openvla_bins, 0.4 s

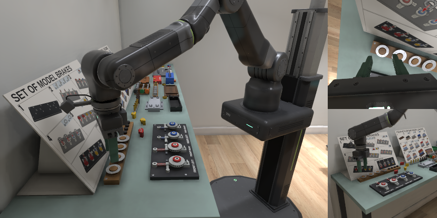R -138 113 573, 0 92 39, -42 -35 84, 47. Base. Camera 405, 0 -92 -38

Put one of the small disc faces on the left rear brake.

127 147 136 128 81 109 110 128 128 128
